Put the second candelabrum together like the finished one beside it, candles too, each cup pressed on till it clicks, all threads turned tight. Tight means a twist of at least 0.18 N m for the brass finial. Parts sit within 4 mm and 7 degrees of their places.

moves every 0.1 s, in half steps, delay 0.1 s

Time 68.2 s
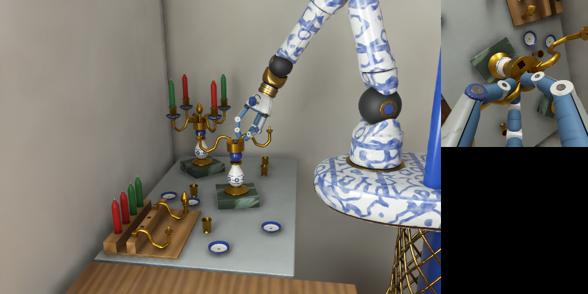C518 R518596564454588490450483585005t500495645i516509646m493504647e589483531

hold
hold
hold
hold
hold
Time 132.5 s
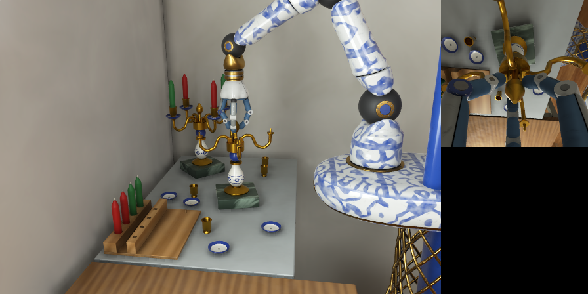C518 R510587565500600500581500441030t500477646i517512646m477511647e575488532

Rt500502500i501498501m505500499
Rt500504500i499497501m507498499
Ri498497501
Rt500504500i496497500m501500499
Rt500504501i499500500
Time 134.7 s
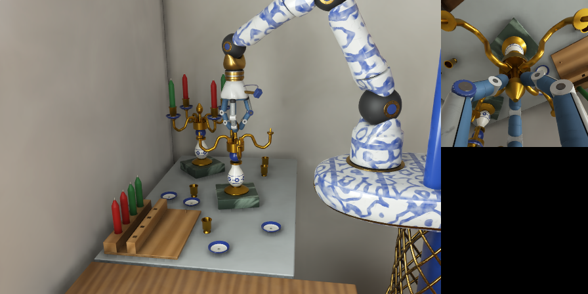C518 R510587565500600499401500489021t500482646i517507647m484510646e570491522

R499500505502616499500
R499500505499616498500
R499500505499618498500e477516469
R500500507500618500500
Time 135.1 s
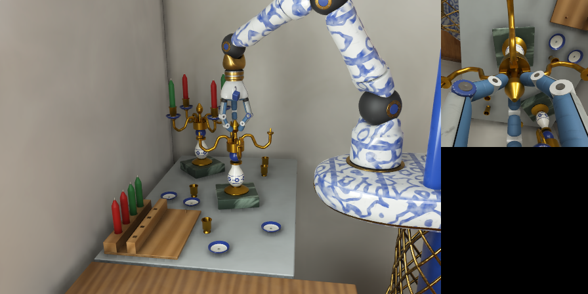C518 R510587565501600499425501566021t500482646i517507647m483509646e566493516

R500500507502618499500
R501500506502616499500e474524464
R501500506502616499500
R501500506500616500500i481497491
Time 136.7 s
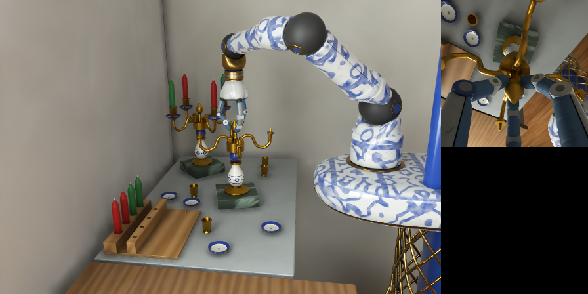C518 R510587565500600500598500480021t500482646i514510646m481509647e549514495

Rt500508496i489493494m515493493
R499502503500490500500t500503499i496497498m505498498
R499502503500452500500t500499500i501500500m499500500
R501502502501410502500t500499500i501500500m499501500
R501502502501388502500t500498500i502500500m499501500
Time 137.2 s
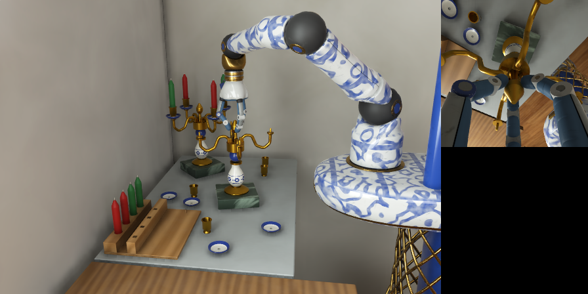C518 R510587565501600500600499502024t500481646i515511646m478509647e552511497

R501500502501384502500t500498500i502501500m499502500e527462526
R500498500500384500500t500498500i503502500
R502498499500384500500t500498499
R502498499501384502500
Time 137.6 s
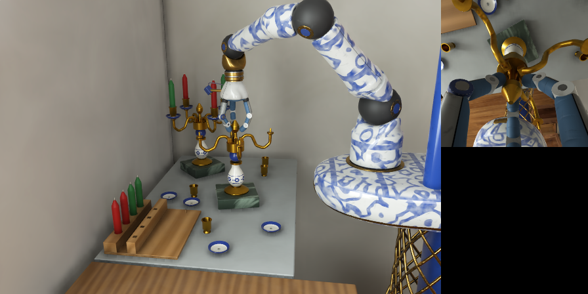C518 R510587565501600500566500575029t500478647i517511646m477511647e557503503

R500498500501384502500t500500499e526468533
R500498500501384502500m501500500
R500500500500384500500t500501500
R501500502500384500500e522478534
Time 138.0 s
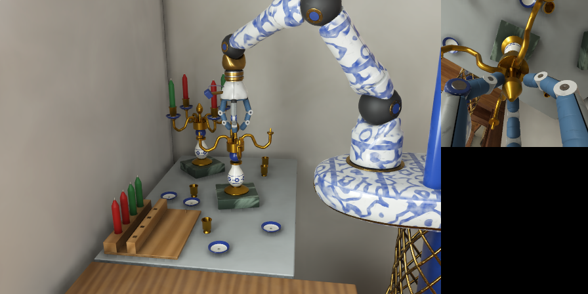C518 R510587565500600500488500599031t500476646i518512646m477511647e563496511

R500498500500386500500
R500498500498386501500t500502500
R500498500498384501500
R500500500501384502500t500501500e515488526
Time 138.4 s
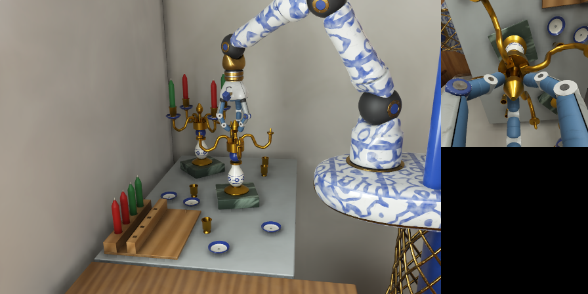C518 R510587566501600499419501558030t500478646i518512646m478511647e567492518

R500500500501384502500
R500500500501384502500
R501498502500384500500
R502498499500386500500i499499500
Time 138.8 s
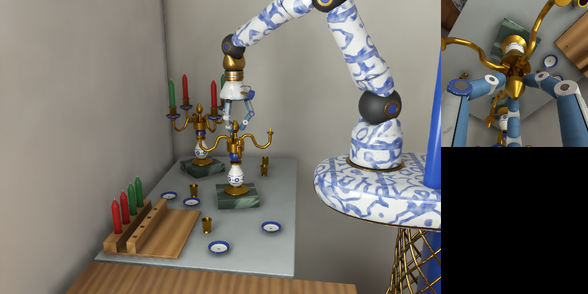C518 R510587566500600500402500478030t500478646i519513647m478511647e570490523

R500500500500386500500e507496517
R500500500501386502500i499498499
R500500500501384502500
R501498502500384500500i498497499
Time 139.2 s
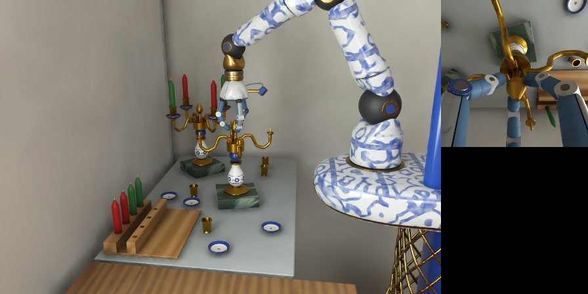C518 R510587565500600500450500413030t500478646i519513647m478511647e573489527

R501500502500384500500
R500500500500384500500
R500498500501384502500e506498510
R500498500499384503500
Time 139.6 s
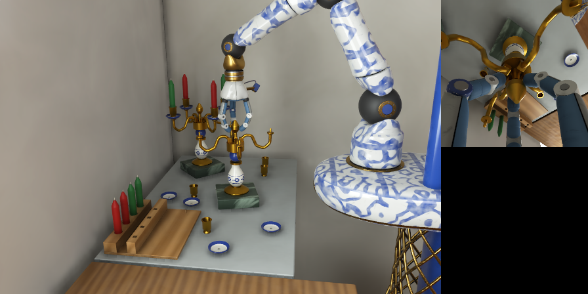C518 R510587566501600500531500405029t500478646i518511646m478511647e574488531

R499500498498392501500
R500500500500430500500i499500500
Ri500501500
hold
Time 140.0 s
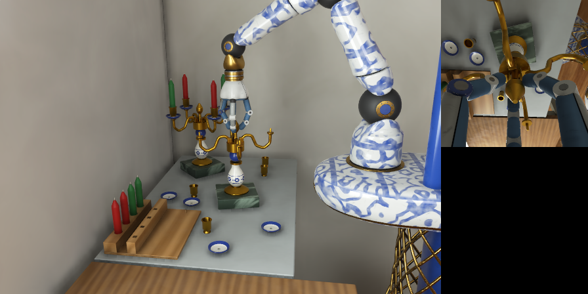C518 R510587566500600500581499441028t500478646i517511646m478511647e575488532

Ri501501500
Rt500501501i499498501m504499500
Rt500503501i497497501m506498500
Rt500504500i497497500m506498499
Rt500505500i500499500m502500499
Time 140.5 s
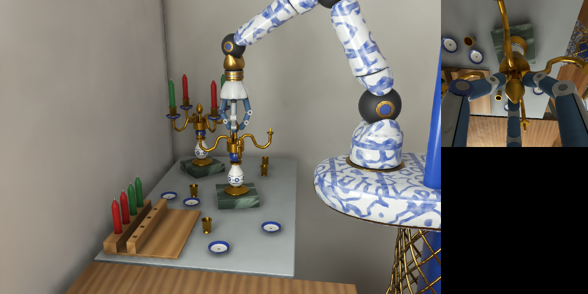C518 R510587565500600500580500441025t500480647i517510647m480510648e575488532

Rt500505500
Rt500503498i494496497m508497497
Rt500507496i487492494m514492494
Rt500511494i481490490m520489490
R501500502500506500500t500512494
R501500502500546500500
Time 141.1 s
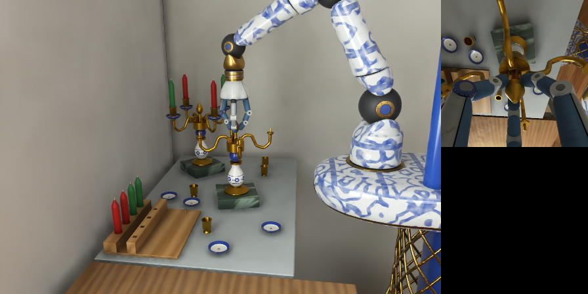C518 R510587565500600500580499440021t500483646i516508647m481509647e575488532

R500500500500588500500t500508497i487495494m514493494
R500498500500610500500t500509496i485494492m516492492
R498500501499616498500t500510495i483493491m518491491e491504480
R498500501499618498500t500511494i481492490m519490490
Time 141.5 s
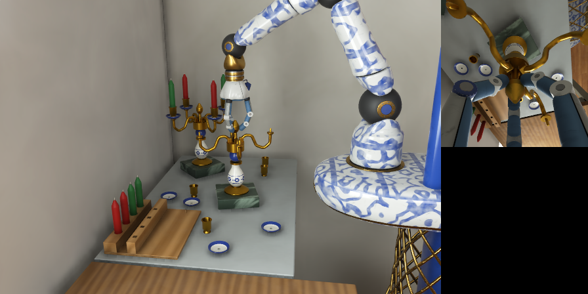C518 R510587565500600500531500405021t500483646i516509647m482510647e574489530

R498498501499616498500t500511495
R498500501500616500500
R497500502502616499500
R497498502502616499500e487506478
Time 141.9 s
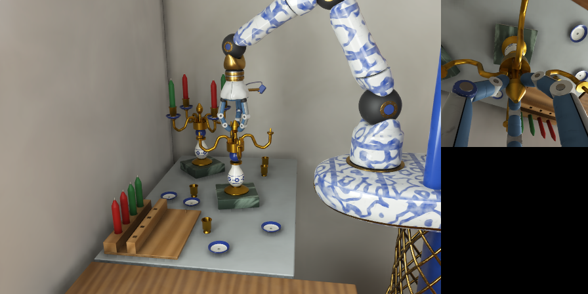C518 R511587565500600500450500413021t500483646i517508647m483510647e572489526

R497500502499616498500
R498500504500616500500i479495490m516489491
R498500504500618500500e486508476
R498500504500618500500
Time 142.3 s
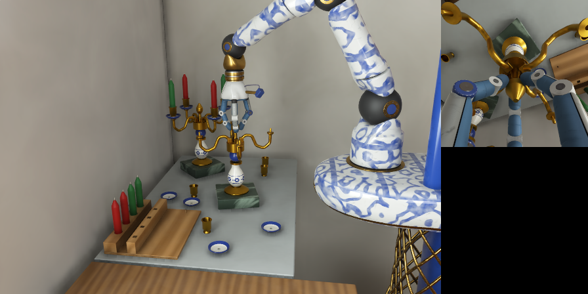C518 R511587565500600500402500479021t500483646i517508647m483510647e570490522

R497500506500616500500
R497500506500616500500e480514470
R497500506499616498500
R499500505499616498500i478496490m515490492
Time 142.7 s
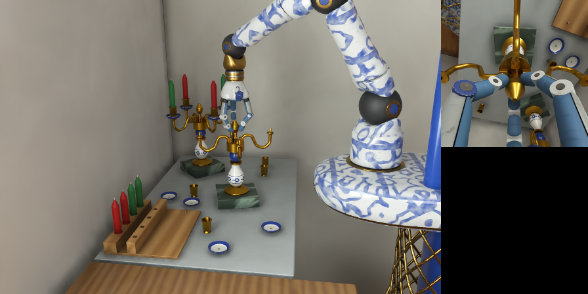C518 R510587565500600499419500559021t500482646i517507647m483509647e566493516

R500500507502616499500
R500500507502616499500e476524463
R500500507502616499500
R501500506500618500500i479497490m517492491
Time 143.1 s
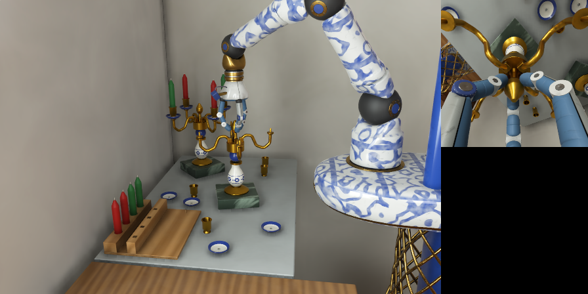C518 R510587565500600500489500599021t500481647i516508647m482507647e562498509

R501500506500616500500e470532464
R503500505499616498500t500513494i481496491m519493491
R503500505501616497500
R503500505499616498500
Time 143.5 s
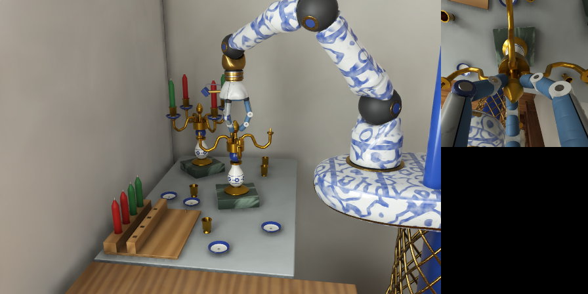C518 R510587565500600499566500575021t500482646i514509646m480507647e556504502

R503500505500616500500e470544469
R502500503502616499500i483494491m520494491
R502500503501610497500
R502500503499570498500
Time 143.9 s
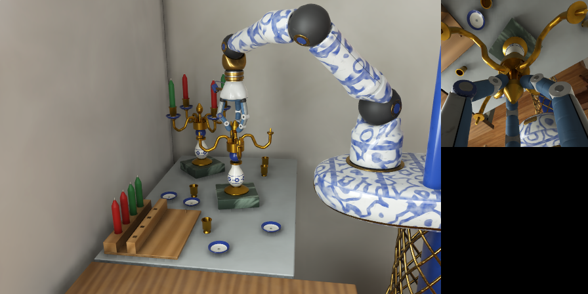C518 R510587565500600500600500502021t500483646i514510647m480508647e550513496

R502500503500528500500
R501500502m521494490
hold
Rt500509496i487494494m516495493
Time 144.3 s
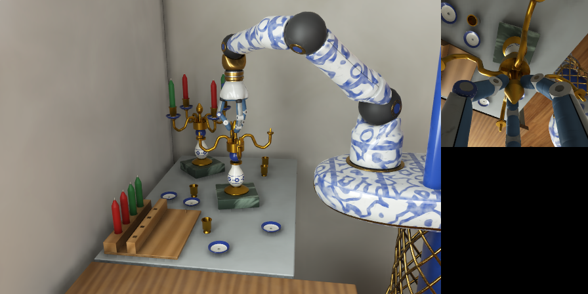C518 R510587565500600500598500480021t500483646i514510647m480508647e550514495

R501500502500498500500t500503499i496498498m506498498
R501502502500490500500t500499500i501500500m499500500
R501502502500452500500t500499500i501501500
R501502502500412500500t500498500i502501500m499501500e516472516
R500500500501388502500t500498500i502501500m499501500
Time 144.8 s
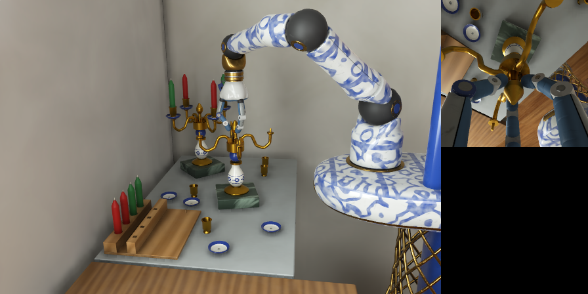C518 R510588566501600499599500512026t500480647i515511647m477509648e551511497

R500498500501384502500t500496500i503502500m498502500
R502498499501384502500t500497499
R500498500501384502500i502501500e527466531
R500500500501384502500
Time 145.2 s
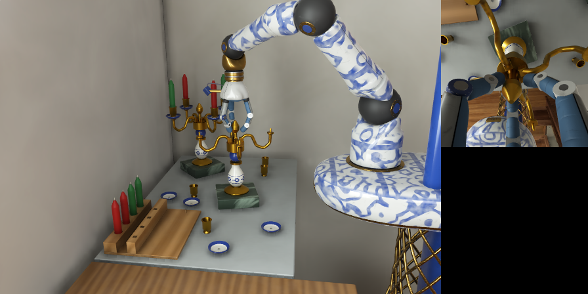C518 R510588566500600500557500582032t500476646i518512647m476510648e558502503

R500500500500384500500t500501500i502501500m501500499
R502498499500384500500
R500498500500386500500e524474533
R500498500501386502500
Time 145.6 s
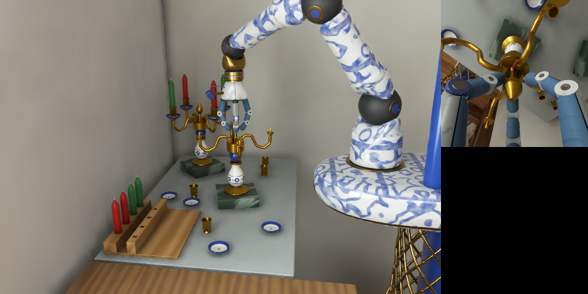C518 R510588565501600500478500597032t500476646i520513647m477510647e563496511

R500500500501386502500
R501500502500384500500e518484531
R500500500500384500500
R499500498498384501500
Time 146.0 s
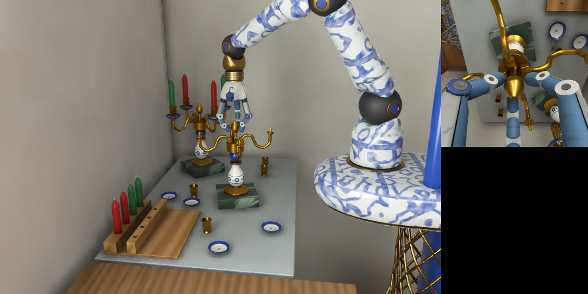C518 R510588566501600500413500549032t500477646i520513647m477510647e567492517

R500498500498386501500
R501498502501386502500i501499500m501501500e513492522
R500498500501386502500t500499500m502501500
R501500497500384500500m502501500
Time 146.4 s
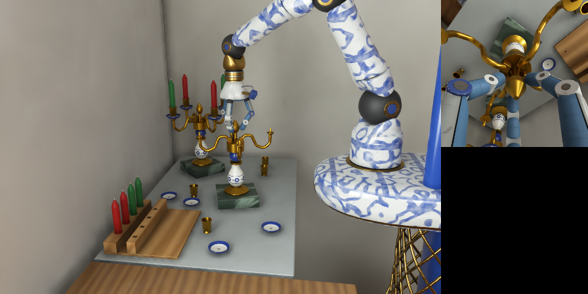C518 R510588566500600500405500469032t500477646i520513647m477511647e570490523

R500500500500384500500
R500500500501384502500
R500498500501384502500
R500498500500384500500e505496513
